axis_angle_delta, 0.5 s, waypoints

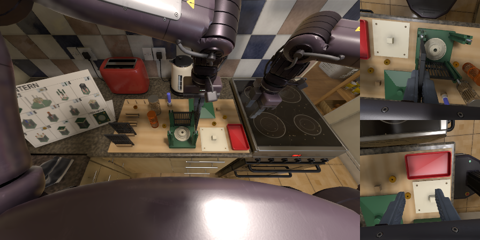R 433 -301 223, -1 0 -100, -100 -1 1, 48. L 409 -68 275, 0 0 -100, 0 100 0, 5. Base. Head 0 57. Camera 126 -3 628, 54 0 -84, 0 -100 0

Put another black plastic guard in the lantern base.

right position: 0.0 0.0 0.0
left position: 0.0 -0.1 -0.9; rotation: 0.99 0.11 -0.01 0.6; gripper: 0.0
base: 0.0 0.0 0.0
head: 0.1 -0.1
